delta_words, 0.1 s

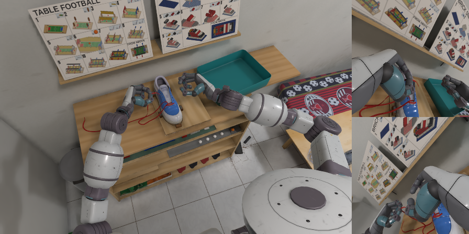R 15 796 688, -98 6 -19, -19 -3 98, 6, tips 24 39 133, 26 77 135, 9 54 92. L -117 832 670, 79 43 43, 44 9 -89, 0, tips 24 -49 133, 28 -64 136, 9 -56 78. Base. Camera 1826, 0 84 54, 100 0 0

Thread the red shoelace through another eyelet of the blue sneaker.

R left 31 up 11 near 8 tipnear 2 cw 2 tipleft 8 open 1t500500500i500500500m500500501 L right 3 up 15 near 2 tipaway 5 cw 2 tipright 14 open 1t501490495i502510494m500500500 B500500500
